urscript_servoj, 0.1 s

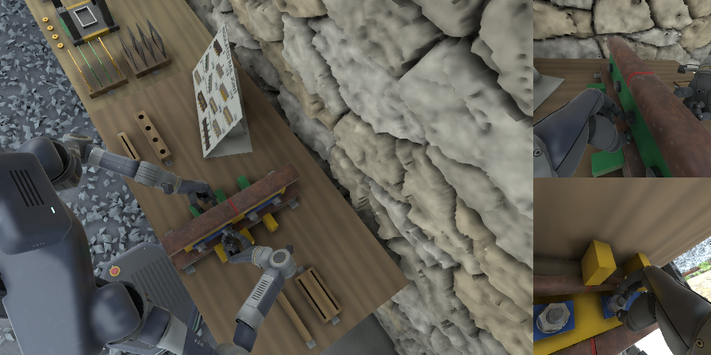R joints 55 61 -92 76 119 -91 127, 411 -108 84, -8 99 -10, -61 -12 -78, 14, tips 7 31 122, 27 61 124, 5 61 124, -10 41 58, -22 41 52. L joints 72 40 -114 122 22 -47 76, 397 3 89, 1 -71 -71, -100 -1 0, 9, tips 15 -30 124, 15 -65 125, 6 -43 74, -10 -40 66, -21 -39 60. Torso joints 559. Base. Camera 276 -395 1286, 27 30 -91, 83 -55 7
servoj([0.9516, 1.0729, -1.6025, 1.3245, 2.0723, -1.5903, 2.2092]) # right
rq_move(217) # right
set_thumb([0.007, 0.031, 0.122]) # right
set_index([0.027, 0.061, 0.124]) # right
set_middle([0.005, 0.061, 0.124]) # right
set_ring([-0.010, 0.041, 0.058]) # right
set_little([-0.022, 0.041, 0.052]) # right
servoj([1.2592, 0.6938, -1.9826, 2.1226, 0.3828, -0.8126, 1.3283]) # left
rq_move(230) # left
set_thumb([0.015, -0.030, 0.124]) # left
set_index([0.015, -0.065, 0.125]) # left
set_middle([0.006, -0.043, 0.074]) # left
set_ring([-0.010, -0.040, 0.066]) # left
set_little([-0.021, -0.039, 0.060]) # left
set_torso([0.559])
set_base([0.000, 0.000, 0.0000])

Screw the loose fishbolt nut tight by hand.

servoj([0.8616, 1.0762, -1.5921, 1.1759, 2.1689, -1.7141, 2.2928]) # right
rq_move(255) # right
set_thumb([0.021, 0.069, 0.104]) # right
set_index([0.020, 0.041, 0.116]) # right
set_middle([0.005, 0.043, 0.115]) # right
set_ring([-0.010, 0.041, 0.056]) # right
set_little([-0.021, 0.042, 0.051]) # right
servoj([1.2551, 0.6926, -1.9830, 2.1233, 0.3841, -0.8121, 1.3275]) # left
set_thumb([0.015, -0.030, 0.125]) # left
set_index([0.015, -0.064, 0.125]) # left
set_middle([0.006, -0.043, 0.075]) # left
set_little([-0.021, -0.038, 0.059]) # left
set_base([0.000, 0.000, 0.0003])
